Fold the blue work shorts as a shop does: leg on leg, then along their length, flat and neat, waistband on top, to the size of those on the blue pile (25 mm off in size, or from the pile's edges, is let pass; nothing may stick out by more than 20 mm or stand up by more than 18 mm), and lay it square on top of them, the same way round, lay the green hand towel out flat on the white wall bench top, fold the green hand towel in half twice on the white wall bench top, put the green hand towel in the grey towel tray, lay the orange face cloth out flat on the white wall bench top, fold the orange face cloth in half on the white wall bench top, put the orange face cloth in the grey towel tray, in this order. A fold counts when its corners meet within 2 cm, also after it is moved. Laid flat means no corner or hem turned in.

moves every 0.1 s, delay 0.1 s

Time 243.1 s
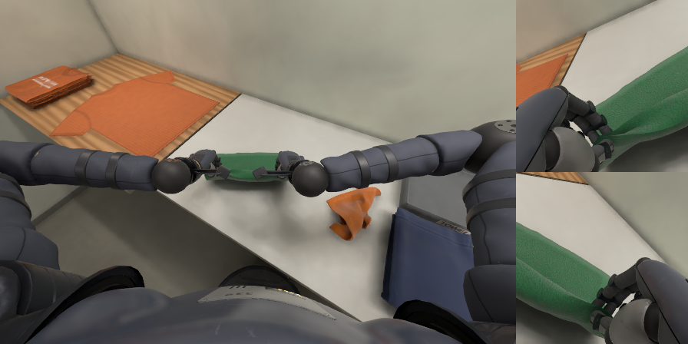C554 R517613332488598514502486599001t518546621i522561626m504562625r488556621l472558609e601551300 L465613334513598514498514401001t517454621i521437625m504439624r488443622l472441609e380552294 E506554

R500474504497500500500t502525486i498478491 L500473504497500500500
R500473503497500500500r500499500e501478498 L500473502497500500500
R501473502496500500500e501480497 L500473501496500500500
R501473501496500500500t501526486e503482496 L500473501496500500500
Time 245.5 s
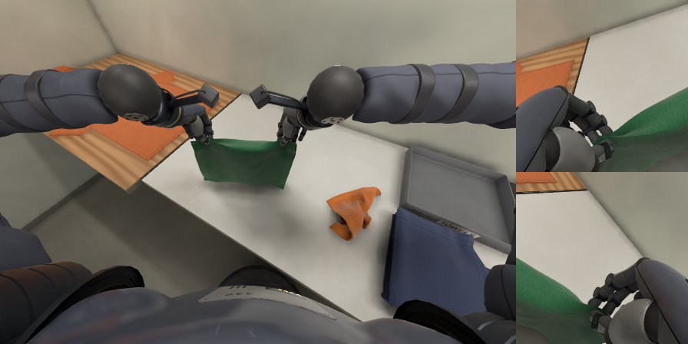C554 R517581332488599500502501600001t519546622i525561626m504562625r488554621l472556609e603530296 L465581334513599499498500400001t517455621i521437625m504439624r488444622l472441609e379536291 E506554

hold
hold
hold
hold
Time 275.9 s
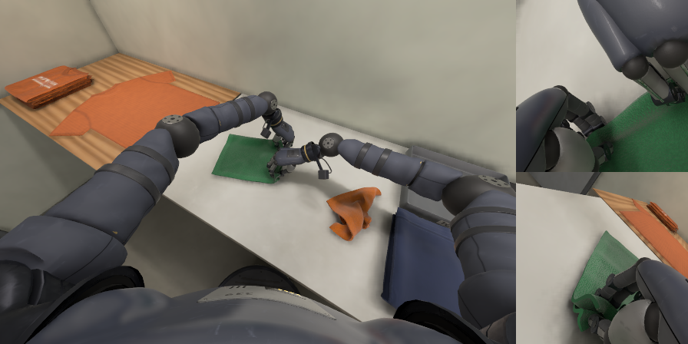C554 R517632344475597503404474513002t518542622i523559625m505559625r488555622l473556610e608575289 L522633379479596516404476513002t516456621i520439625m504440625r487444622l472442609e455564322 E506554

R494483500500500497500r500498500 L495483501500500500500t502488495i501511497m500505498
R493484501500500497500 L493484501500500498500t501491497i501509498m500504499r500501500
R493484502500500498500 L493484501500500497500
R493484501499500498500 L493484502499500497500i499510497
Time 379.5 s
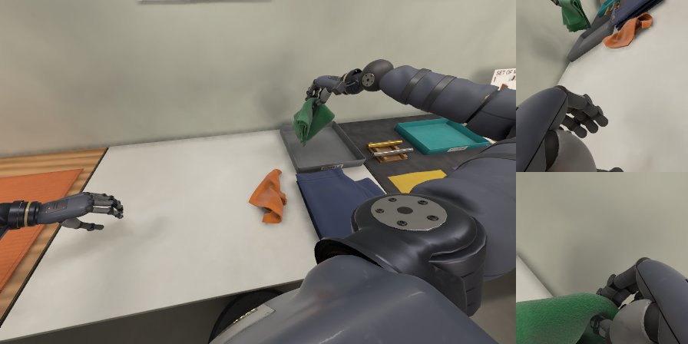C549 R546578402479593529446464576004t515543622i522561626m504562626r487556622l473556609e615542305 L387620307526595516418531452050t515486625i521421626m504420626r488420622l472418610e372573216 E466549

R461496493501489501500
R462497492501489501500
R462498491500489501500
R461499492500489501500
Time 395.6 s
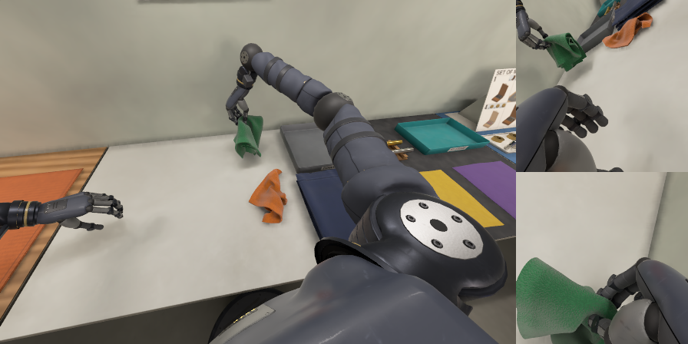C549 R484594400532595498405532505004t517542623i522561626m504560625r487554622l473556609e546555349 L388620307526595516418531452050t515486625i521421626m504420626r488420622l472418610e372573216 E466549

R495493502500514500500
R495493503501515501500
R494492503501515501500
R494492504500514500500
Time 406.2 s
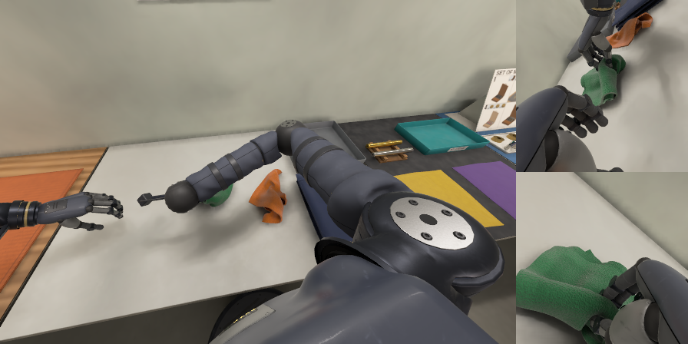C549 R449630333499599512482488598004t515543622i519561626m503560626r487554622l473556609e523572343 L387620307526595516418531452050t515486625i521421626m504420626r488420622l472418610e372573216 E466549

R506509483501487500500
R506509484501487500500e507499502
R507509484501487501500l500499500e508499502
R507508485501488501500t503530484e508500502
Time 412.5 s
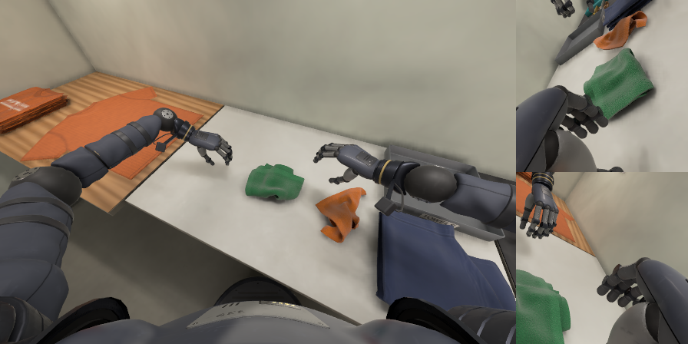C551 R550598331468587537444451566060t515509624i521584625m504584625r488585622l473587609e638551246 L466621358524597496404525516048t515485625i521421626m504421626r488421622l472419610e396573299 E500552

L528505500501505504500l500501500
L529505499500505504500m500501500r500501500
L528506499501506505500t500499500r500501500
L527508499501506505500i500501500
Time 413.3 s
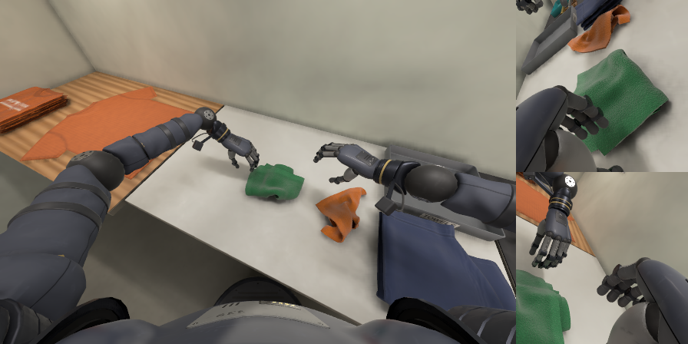C551 R550598330468587537444451567060t515509624i521584625m504584625r488585622l473587609e638551245 L488629356513599495406513530046t515484625i521423626m504423626r488422622l472420610e413575308 E500552

L506523494e505508499
L502516498
hold
R500500500
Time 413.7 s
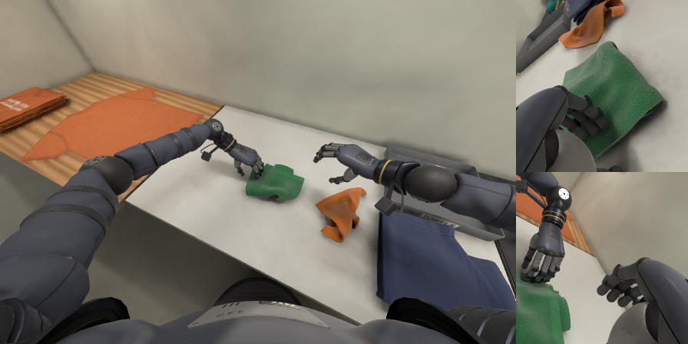C551 R550598331468587537444451566060t515509624i521584625m504584625r488585622l473587609e638551246 L491636355513599495406514530045t515484625i521424625m504423625r488422622l472420610e414578308 E500552

hold
L500503500t500496500i500503500m500503500r500504500l500503500
L501503499500500499500t500491499i500505500m500502500r500507500l500507500
L502503499499500498500t500497500i500503500m500503500r500503500l500501500
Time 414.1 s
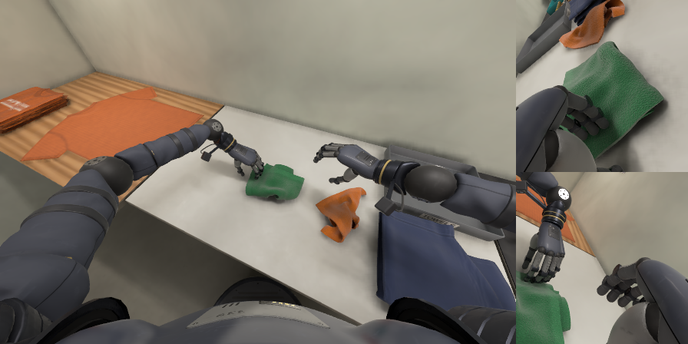C551 R550598331468587537444451566060t515509624i521584625m504584625r488585622l473587609e638551246 L491636355514599496406515530040t515481625i521426625m504425625r488425622l472423610e414578308 E500552

L502503499499500498500t500496500i500505500m500505500r500504500l500504500
L503503499499500497500t500496499i500503499m500501500r500504500l500505500
L503503499499500497500t501484496i500508498m500503499r500505500
L503503499499500497500t500496500i500504500m500504500r500505500
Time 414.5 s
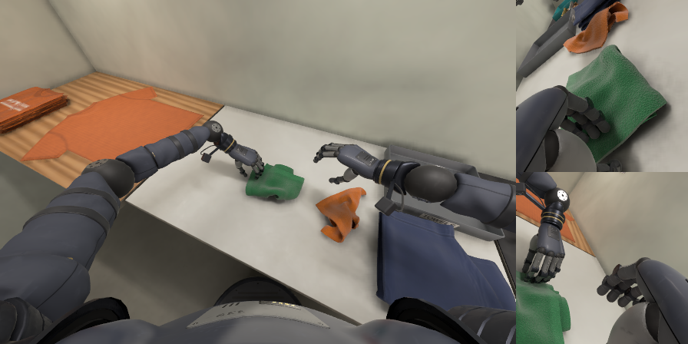C551 R550598331468587537444451566060t515509624i521584625m504584625r488585622l473587609e638551246 L493636354519598494407520530028t515473623i521431624m504430624r488431622l472429610e415580307 E500552

L503503499499500496500t500499501i500502501m500503501r500505500l500505500
L502502499498500495500t499503502i500504501m500505502r500505500l500506500
L502502499498500494500t500499501m500503501r500505500
L502503499498500493500t500497500i500503500m500504500r500505500l501506500
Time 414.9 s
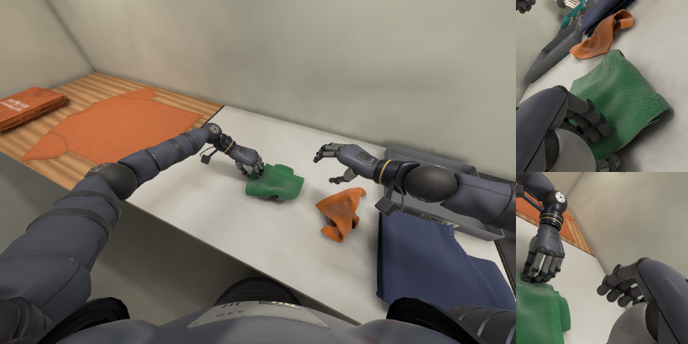C551 R550598331468587537444451566060t515509624i521584625m504584625r488585622l473587609e638551246 L494636354526596492408527529020t515471624i521436625m504436625r488436622l472435610e415582307 E500552

L502504499498500494500t500496500i500504500m500505500r500505500l501506500
L501504499498500496500t500496500r500504500
Li500503500m500504500r500505500l500506499
Lt500496500i500504500m500505500r500505500l500506500
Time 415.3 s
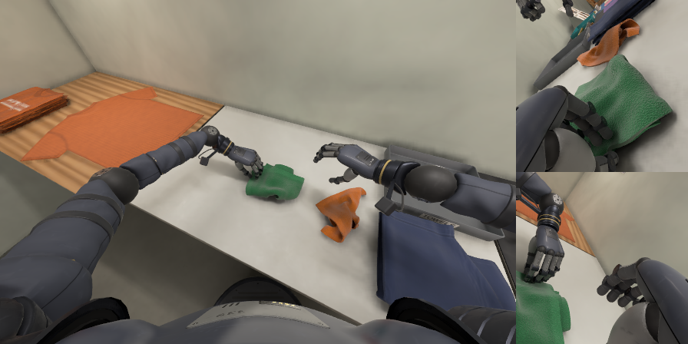C551 R550598331468587537444451566060t515509624i521584625m504584625r488585622l473587609e638551246 L495636354532594490410534528013t515467624i521439625m504440625r488442622l473441610e415585306 E500552

Lt500496500m500505500r500505500l500506500
L500503500t500496500i500504500m500505500r500506500l500505500
Lt500495500i500505500m500506500r500506500l500506500
Lt500494500i500505500m500506500r500506500
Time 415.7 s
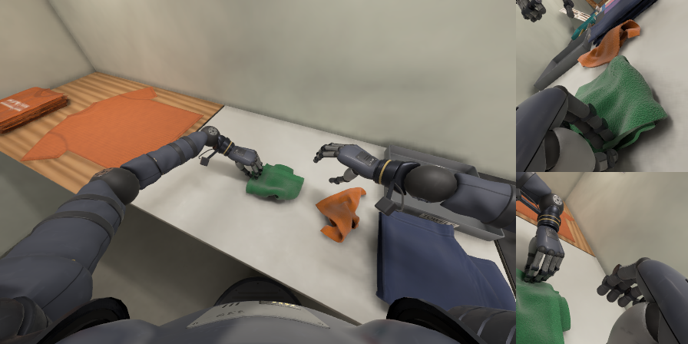C551 R550598331468587537444451566060t515509624i521584625m504584625r488585622l473587609e638551246 L495636354533594490410534528007t515465625i521442626m504443626r488448622l472448609e415585306 E500552

Lt500494500i500506500m500501499r500505499
Lt499492499i500507499
Lt499491499i500508499
Lt500491498i500505498m500503499l500499500
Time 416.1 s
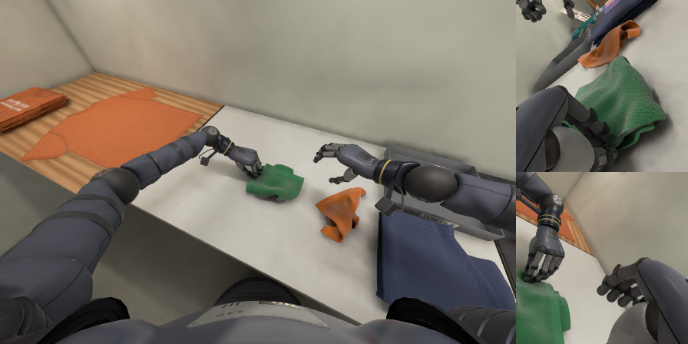C551 R550598331468587537444451566060t515509624i521584625m504584625r488585622l473587609e638551246 L495636354533594490410534528003t515462626i521445627m504442626r487452622l472451610e415585306 E500552

Lt501479492i499513495m500507497
Lt503467484i498520492m501511496l500500499
Lt504461478i498524489m501513494
Ll500501500
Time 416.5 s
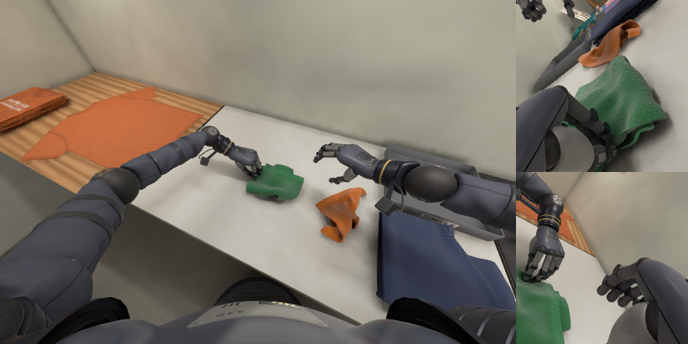C551 R550598331468587537444451566060t515509624i521584625m504584625r488585622l473587609e638551246 L495636354533594490410534528000t518459625i525446627m504445625r488453621l473451609e415585306 E500552

hold
Lt503464480m501507497
Li497526488
hold
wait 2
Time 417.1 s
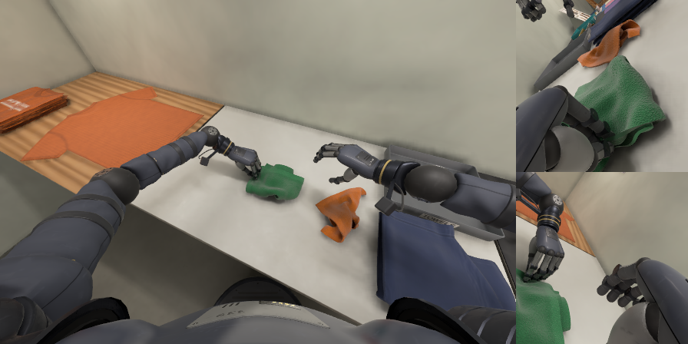C551 R550598331468587537444451566060t515509624i521584625m504584625r488585622l473587609e638551246 L495636354533594490410534528000t515455624i522443627m505453622r488453621l472451609e415585306 E500552

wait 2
L501495499
L501488499
L502483499
L502481498
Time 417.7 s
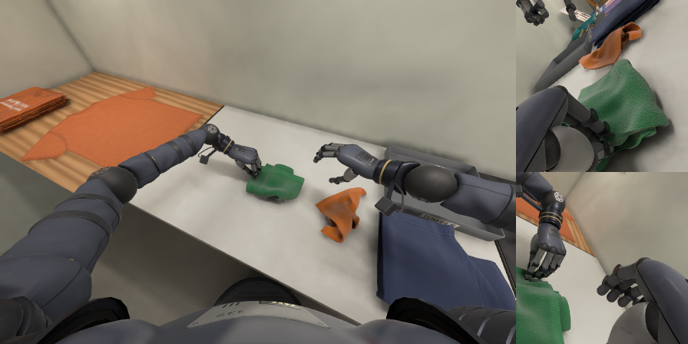C551 R550598330468587537444451567060t515509624i521584625m504584625r488585622l473587609e638551245 L495632353532594490410534528000t515455624i522443627m505453622r488453621l472451609e414583306 E500552

L503481497501499502500e492488502
L503482496501497503500e490486502
L503483495501497503500
L503483494501497502500
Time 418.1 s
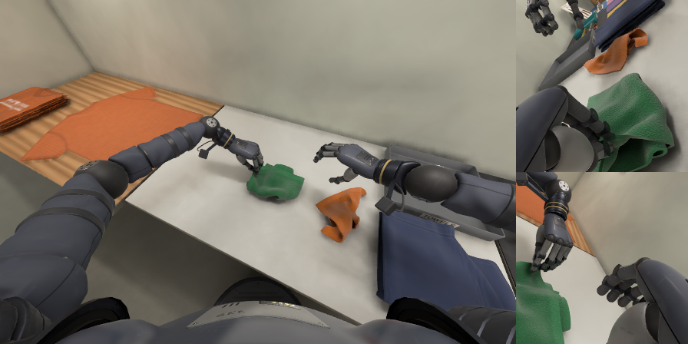C551 R550598331468587537444451566060t515509624i521584625m504584625r488585622l473587609e638551245 L497624352529595492408530526000t515455624i522443627m505453622r488453621l472451609e410578306 E500552

L503483493500498502500
L502483493500498502500
L502483493501497502500
L502482494501497502500
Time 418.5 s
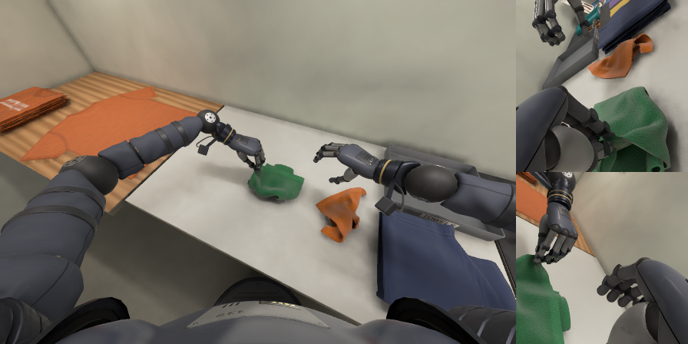C551 R550598331468587537444451567060t515509624i521584625m504584625r488585622l473587609e638551245 L498617349526596494406527522000t515454623i522443627m505453622r488453621l472451609e407574306 E500552

L502482494500497502500
L501483495500497502500e494486501
L501483494500497502500
L501483494500497502500
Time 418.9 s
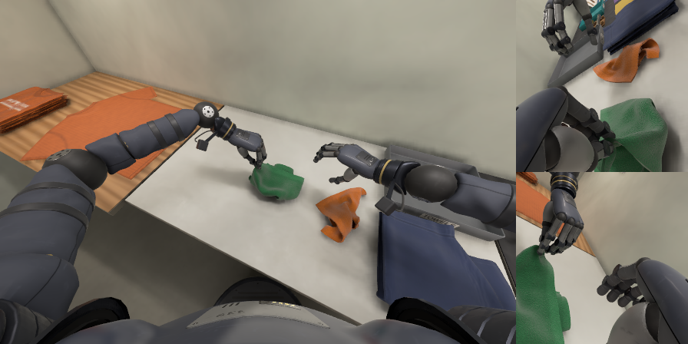C551 R550598331468587537444451567060t515509624i521584625m504584625r488585622l473587609e638551245 L498609346523597495405524518000t515454623i522443627m505453622r488453621l472451609e404568306 E500552

L501483494501497502500
L501482495501496502500
L501482495500496501500
L501483495500497501500
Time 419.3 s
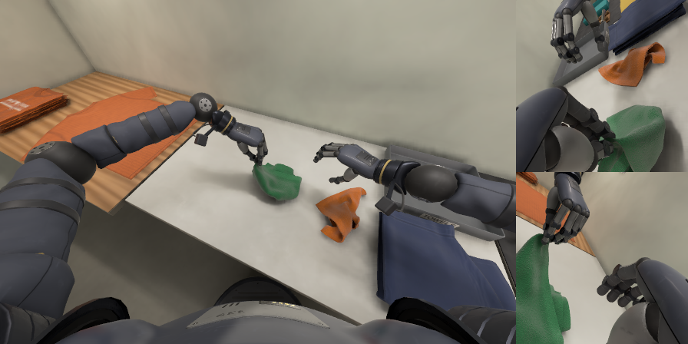C551 R550598331468587537444451566060t515509624i521584625m504584625r488585622l473587609e638551245 L499602344521598497403521513000t515454623i522443627m505453622r488453621l472451609e402564306 E500552

L500490497
hold
L500500500
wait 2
L499489500500498499500
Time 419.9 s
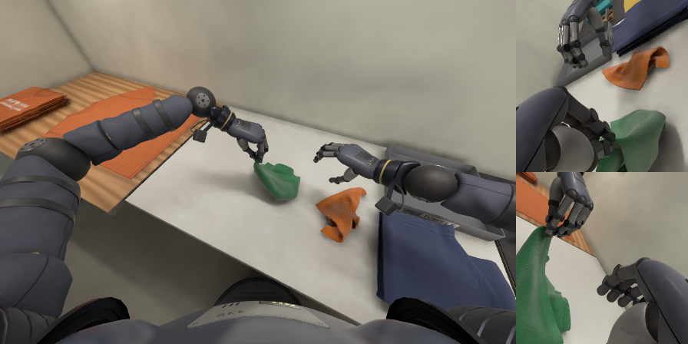C551 R550598331468587537444451567060t515509624i521584625m504584625r488585622l473587609e638551245 L499599343521598498403521512000t515454623i522443627m505453622r488453621l472451609e401562306 E500552

L498477500500495498500e494488498
L496472501500494497500e492485497
L495473500500495497500
L495473500500496497500
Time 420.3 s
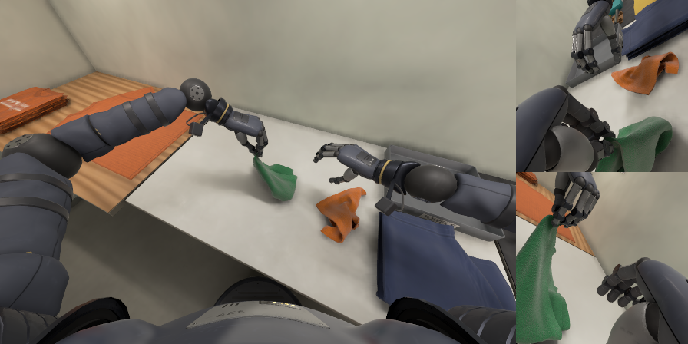C551 R550598331468587537444451566060t515509624i521584625m504584625r488585622l473587609e638551246 L498590344524597499403524506000t515454623i522443627m505453622r488453621l472451609e398557304 E500552

L496473500500496497500
L495473501500495497500
L495473501500495497500
L495473500499496497500e493487496
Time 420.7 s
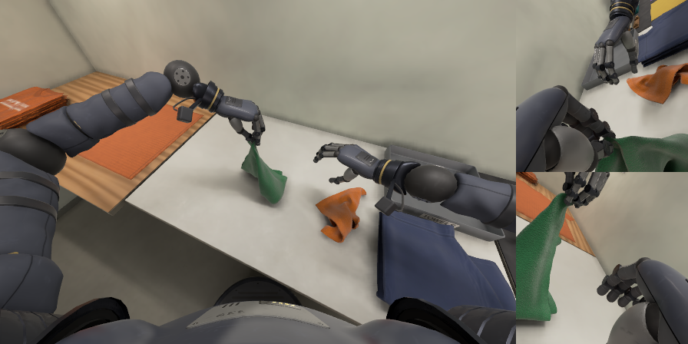C551 R550598331468587537444451567060t515509624i521584625m504584625r488585622l473587609e638551245 L496579344528596501404528499000t515454623i522443627m505453622r488453621l472451609e395554302 E500552

L495473500500496497500
L494474501500494497500
L493474501501492497500
L493473500501492497500
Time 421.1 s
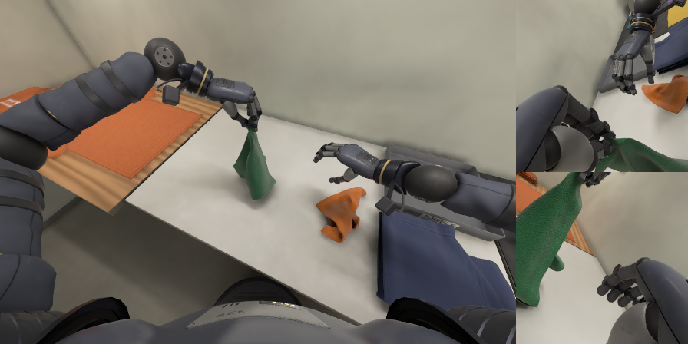C551 R550598331468587537444451567060t515509624i521584625m504584625r488585622l473587609e638551245 L494567344532595503406532491000t515454623i522443627m505453622r488453621l472451609e391548300 E500552

L493473499501493496500
L492474500501493496500
L492475500500493496500
L492474501501493496500e492486491
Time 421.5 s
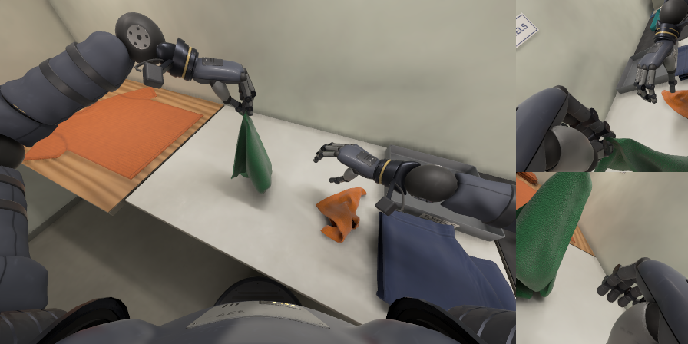C551 R550598331468587537444451566060t515509624i521584625m504584625r488585622l473587609e638551245 L491556345537593509409538481000t515454623i522443627m505453622r488453621l472451609e388545296 E500552

L492474500501493497500e492487491
L491474500501493497500e492490491
L491474500501493496500
L491474500501492496500
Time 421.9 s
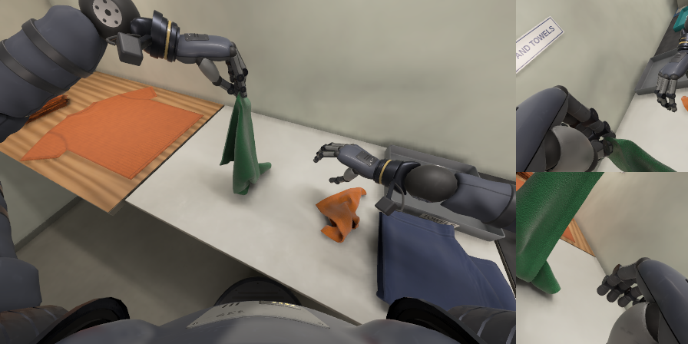C551 R550598331468587537444451566060t515509624i521584625m504584625r488585622l473587609e638551245 L487544345540590514414543473000t515454623i522443627m505453622r488453621l472451609e384540293 E500552

L492474500501492496500
L493474500501493497500
L493474501501493497500
L493474501501492497500
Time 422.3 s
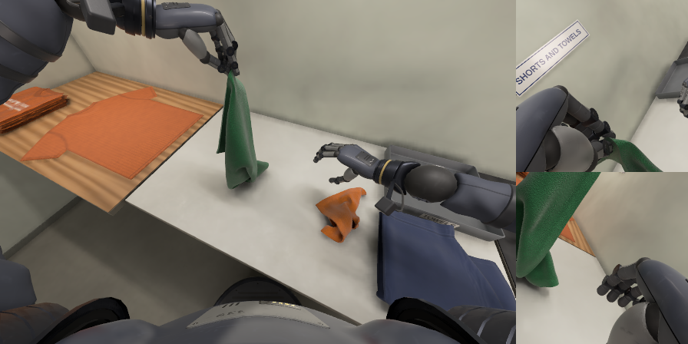C551 R550598331468587537444451567060t515509624i521584625m504584625r488585622l473587609e638551246 L484533345543588520420548464000t515454623i522443627m505453622r488453621l472451609e383536290 E500552

L493474501502492497500e497486492
L492474501502492498500e497484491
L492474501502492498500
L493474501502492497500
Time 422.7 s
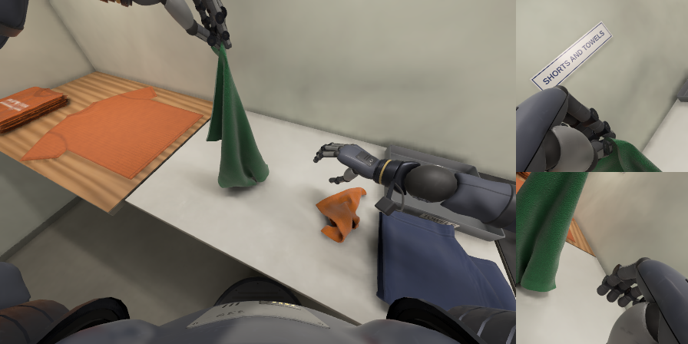C551 R550598331468587537444451567060t515509624i521584625m504584625r488585622l473587609e638551245 L481522346544586527427552456000t515453623i522443627m505453622r488453621l472451609e381530286 E500552

L493474502502492497500
L493473502502491497500
L494475502502491497500
L497485501
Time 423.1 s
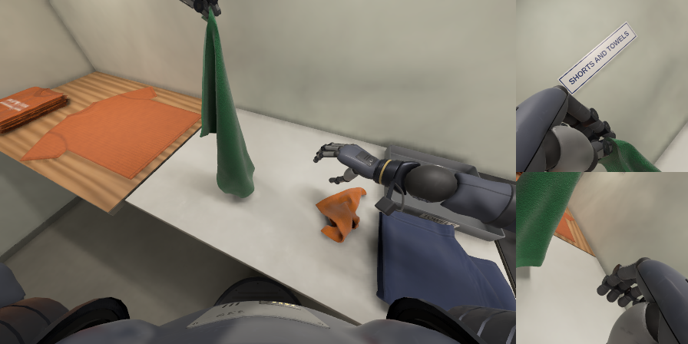C551 R550598331468587537444451567060t515509624i521584625m504584625r488585622l473587609e638551245 L478510347543583535435556449000t515453623i522443627m505453622r488453621l472451609e382525284 E500552

L499495500
hold
hold
hold
